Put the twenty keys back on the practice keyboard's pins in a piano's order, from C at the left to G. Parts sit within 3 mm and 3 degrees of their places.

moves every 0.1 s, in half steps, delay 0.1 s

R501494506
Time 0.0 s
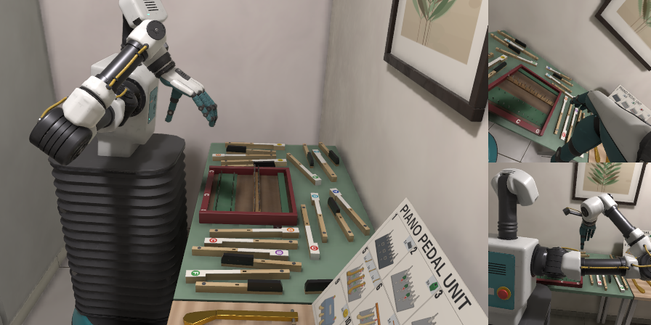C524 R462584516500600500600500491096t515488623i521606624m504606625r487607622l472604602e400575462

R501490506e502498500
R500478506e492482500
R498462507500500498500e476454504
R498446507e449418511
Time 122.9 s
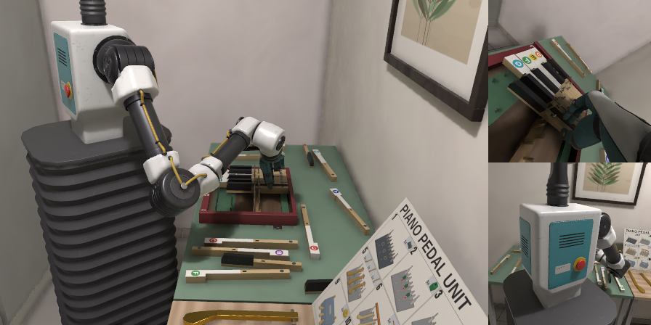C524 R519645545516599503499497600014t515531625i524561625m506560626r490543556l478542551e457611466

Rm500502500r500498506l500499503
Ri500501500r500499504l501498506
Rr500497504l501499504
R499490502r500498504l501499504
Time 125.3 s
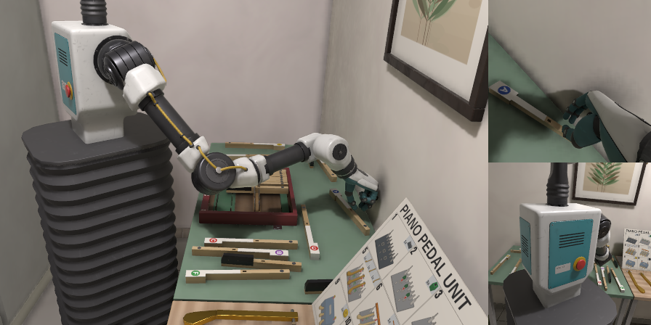C524 R580647513503600501598497521007t516538622i523560624m506560624r490540563l479539557e478608486

Rr500500502l500500502
Rr500500501
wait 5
R496494499
hold
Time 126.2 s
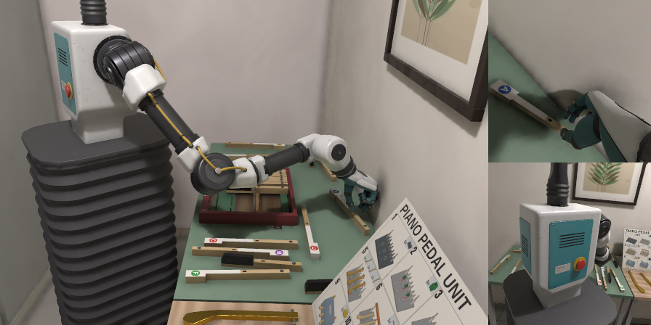C524 R580647513503600501598496521016t515531625i523562626m506562625r490540566l478539560e478609486

hold
hold
R498504500t500498500i500502500m500502500
R498514499
R498524499
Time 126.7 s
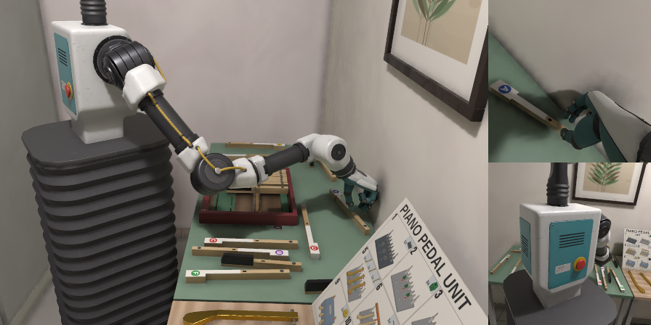C524 R580647513503600501598496521017t515531625i523562626m506563625r490540566l478539560e477609486

R498528499
R498528499
R496522501
R496512501
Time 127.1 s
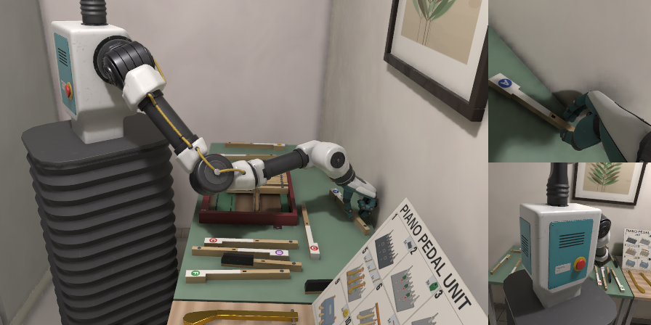C524 R580653513503600501598497521020t515529625i523564626m506564625r490540566l478539560e477610487

R498504500
hold
R498498500
hold
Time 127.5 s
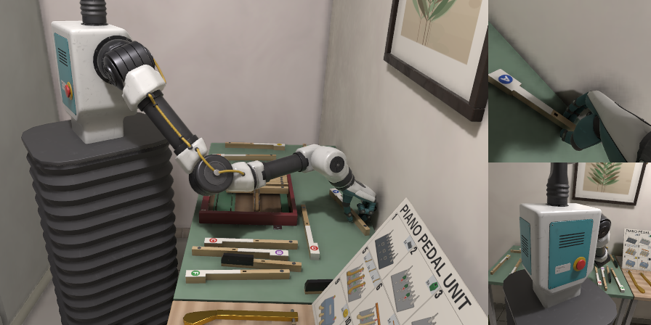C524 R580656513503600501598496522020t515529625i523564626m506564625r490540566l478539560e476611488

Rt500506500i500494500m500495500
hold
Rt500506500i500493500m500495500
Rt500506500i500493500m500494500
Rt500500499i500499499
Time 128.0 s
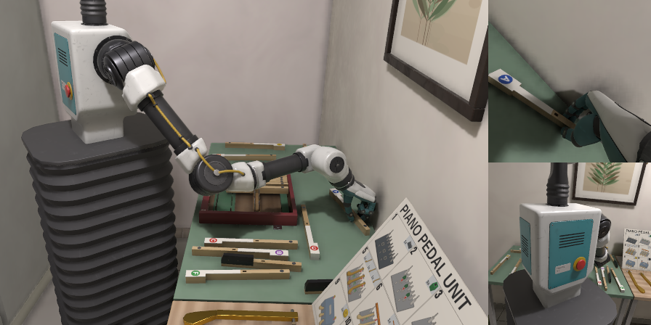C524 R580656513503600501598496521010t515534625i524558626m506559626r490540566l478539560e476611488

Rt500505498i499496498m500499499
Rt501511497i499494498m500498498r500500498l501500499
Rt502517495i499492498m500496497r500500497l501500497
R496490501t502517494i498491497m500493497r500500497
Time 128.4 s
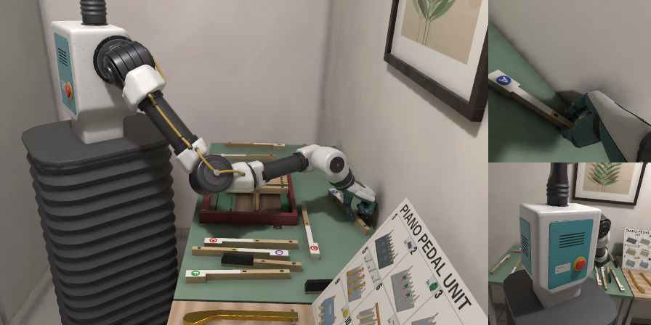C524 R580656513503600501598497521008t515534625i524557626m506558625r490540565l479539559e476611488

R496480501m499493497r500500497l501500497
R498462500t502516495r500500497
R498438500r500500497l501501498
R498426500r500500497l500500498
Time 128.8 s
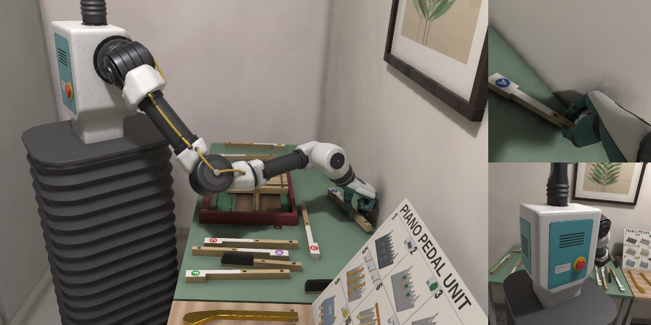C524 R580652513503600501598497521008t515535624i524557626m506558625r490540561l479539555e476610487

R498428500
R496446501r500501497l500500498
R496470501
hold
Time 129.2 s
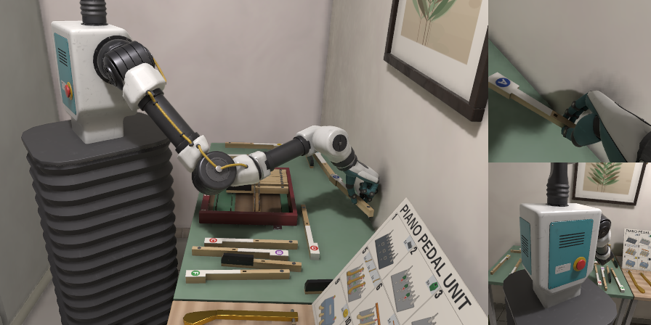C524 R580640513504600501598496521008t515535625i524557626m506558625r490540558l479540553e478607483

Rr499501499l500501499
hold
R496494501
R491482504502496500500r500501499l500501499
R482468511502490500500
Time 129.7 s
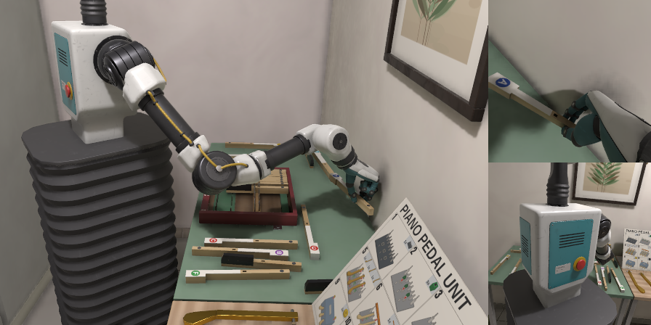C524 R580640513503600501598497522008t515535625i524557626m506558625r490541557l478541552e479607483

R454460524500474498500
R426460541500458498500
R396474555498442500500
R380486565498432500500
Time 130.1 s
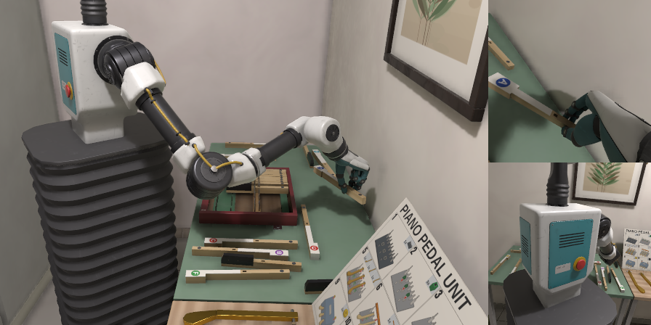C524 R570633518504600501592495540008t515535625i524557626m506558625r490542556l478542551e476604475

R373496571499428502500
R372498573500426502500
R372498573500424502500
R371498571500424500500
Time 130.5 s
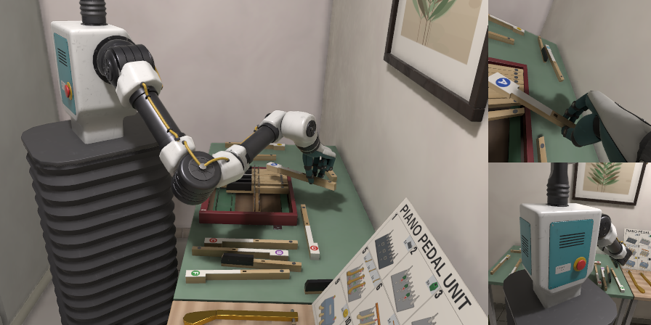C524 R547633531503600502564497577008t515535625i524557626m506558625r490542556l478542551e470599462

R375498570500426500500
R381500569500430502500
R399512558500440502500
R423522546500456502500
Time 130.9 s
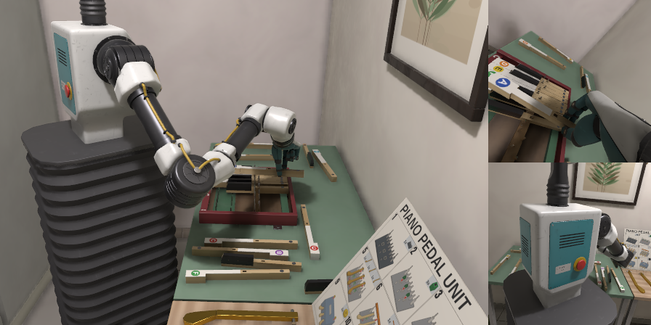C524 R524633544503600502521497598007t515535625i524557626m506558625r490542556l478542551e466601461

R455528528500474502500
R479524516500488500500
R495514503500496500500
hold
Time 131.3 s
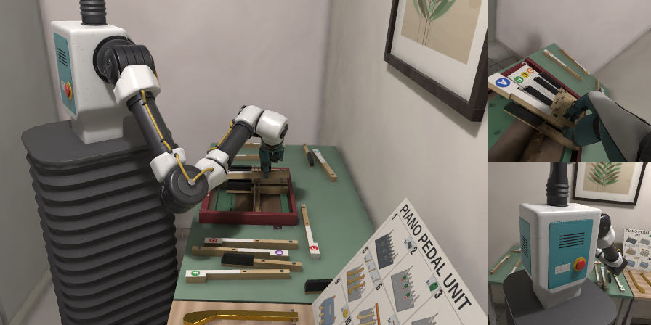C524 R516638548502600503506497600007t515535625i524557626m506558625r490542556l478542551e462610468

hold
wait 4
R501498504
hold
hold
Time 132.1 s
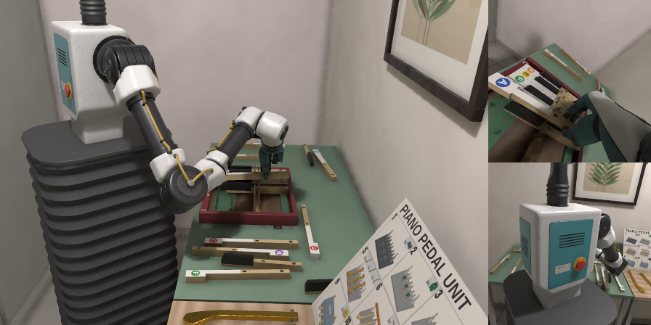C524 R516639548502600503505497600007t515535625i524557626m506558625r490542556l478542551e461611469

R499496502
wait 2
R497500503
R495502503498500500500
R497504503
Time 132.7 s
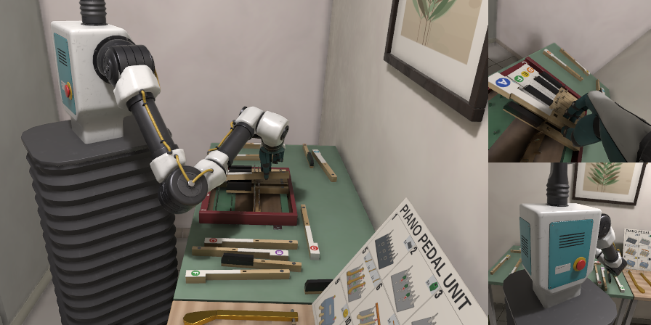C524 R516639549502600503505497600007t515535625i524557626m506558625r490542556l478542551e461611469

R499504502
R499506502
R499508502
R498508500500500498500
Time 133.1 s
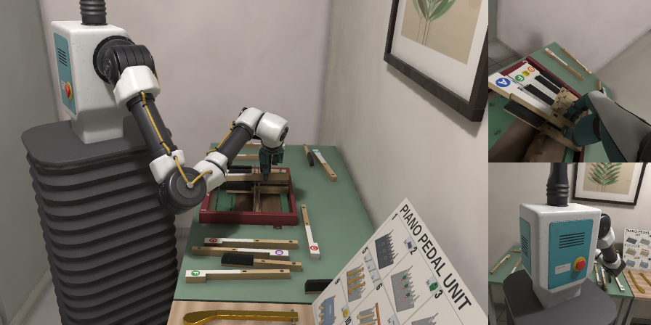C524 R516641549502600502505498600007t515535625i524557626m506558625r490542556l478542551e460613471

R496508501499500496500
R496508501500500494500
R497506503500500492500
R497504503
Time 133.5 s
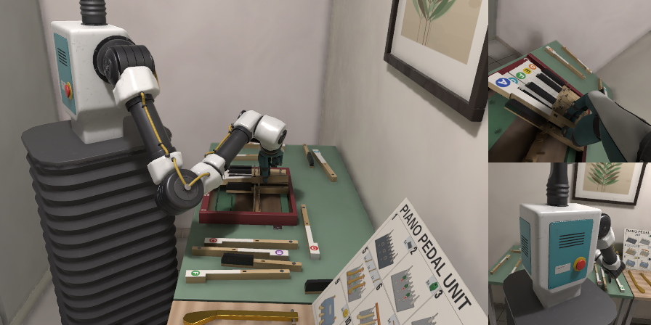C524 R516642549503600502505498600007t515535625i524557626m506558625r490542556l478542551e458614472

R497502503499500496500
R498502500499500496500
R498504500500500494500
hold
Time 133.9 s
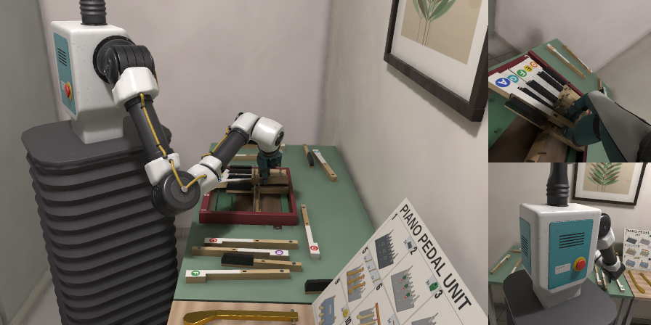C524 R515644549507600502505498600007t515535625i524557626m506558625r490542556l478542551e456615472

hold
hold
hold
hold
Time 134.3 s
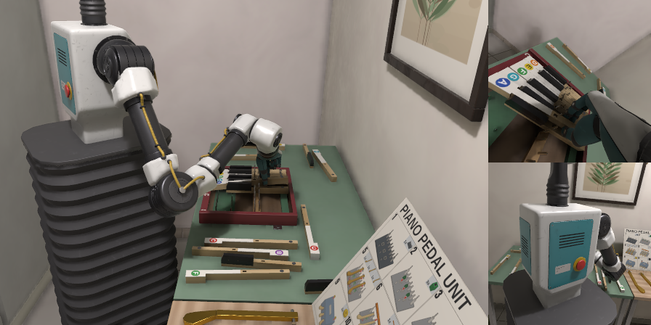C524 R515645549509600502505497600008t515535625i524557626m506558625r490542556l478542551e455615472

R499498502t501508498i499495499m500497499
Rt499500500i500499500m500499500
Rt500498500i500502500m500502500
Rt500496500i500504500m500504500
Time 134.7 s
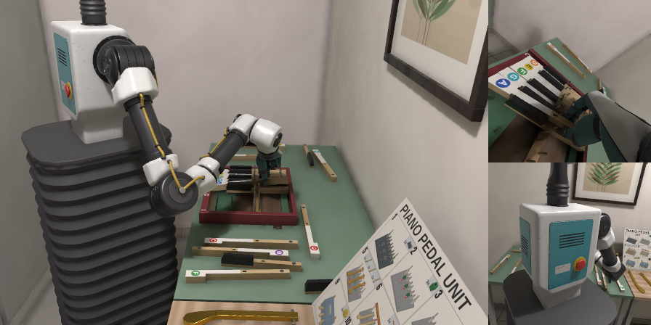C524 R515645549509600502505497600009t514534625i524557627m506558626r490542556l478542551e455616472

Ri500505500m500505500
Ri500505500m500502500r500500501l500500501
Ri500502499r500500503l500500503
Rt501501499r500499504l500499503
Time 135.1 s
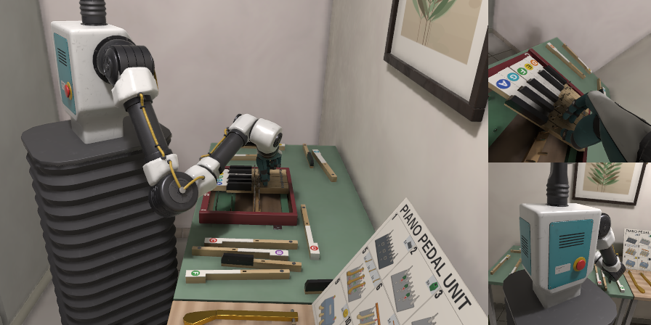C524 R515645549509600502505497600017t514530625i524562626m506563626r490542556l478542551e455616472

Rr500498507l501498505
Rr500499505
R498490500r500500504l500500503
R498476500i500499500r500500502l500500502
